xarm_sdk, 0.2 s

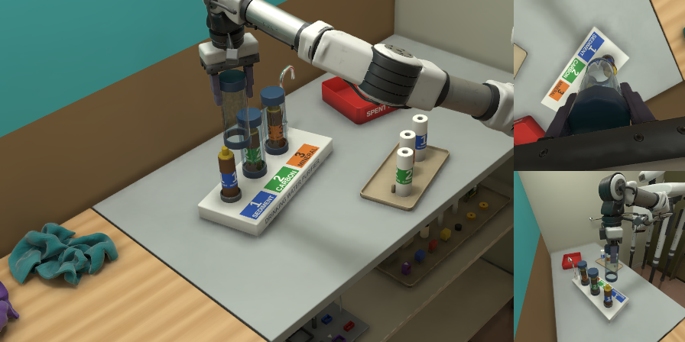R 761 333 1166, 2 0 -100, 40 92 1, 58. Base. Camera -278 1194 1949, 61 -53 -59, -70 -71 -8
arm.set_servo_cartesian([761.1, 333.0, 1165.8, 179.5, 0.8, 156.6])
arm.set_gripper_position(445)
base.move(0.0, 0.0, 0.0)

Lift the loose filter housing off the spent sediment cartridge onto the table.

arm.set_servo_cartesian([723.8, 315.6, 1135.8, 179.9, 0.4, 153.6])
arm.set_gripper_position(370)
base.move(-0.2, 0.0, 0.0)
